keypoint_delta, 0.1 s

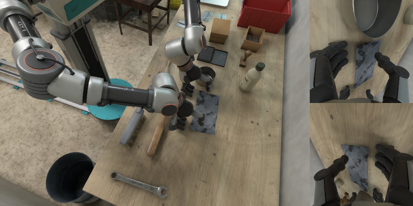R 141 673 307, 50 85 -15, -82 52 25, 60, tips 0 -39 145, 23 39 147, 0 39 147, -23 39 146. L 191 674 470, 50 85 -16, 82 -52 -25, 61, tips 0 40 145, 23 -38 146, 0 -38 146, -23 -38 146. Base. Camera 709, -1 86 51, 100 1 0

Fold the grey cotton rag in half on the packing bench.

R493497501505496497491504501t500500500i500508500m500508501r500508501 L492497501508496498492506503t500500500i500491501m500491501r500491501 B500500500
